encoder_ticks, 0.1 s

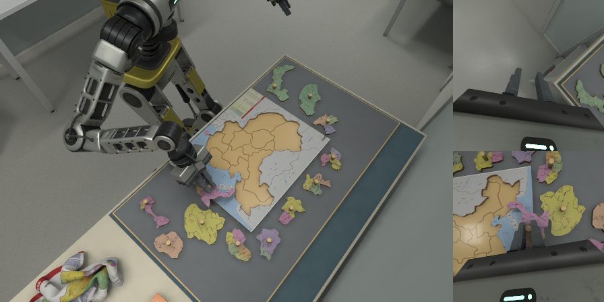R joints -21 49 27 126 -134 81 23, 377 -433 77, 52 -10 -85, -20 -98 -1, 12. L joints -6 52 12 139 -143 96 45, 379 360 124, 55 18 -82, 31 -95 0, 30. Torso joints 408. Base. Camera 564 -756 917, -19 47 -86, 93 36 -1
1805,2607,2360,3482,519,2972,2309,12,1975,2639,2181,3630,423,3144,2564,30,408,0,0,2048

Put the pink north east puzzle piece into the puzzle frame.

1982,2658,2177,3401,496,2966,2369,0,1974,2639,2181,3629,423,3144,2564,30,408,0,0,2048
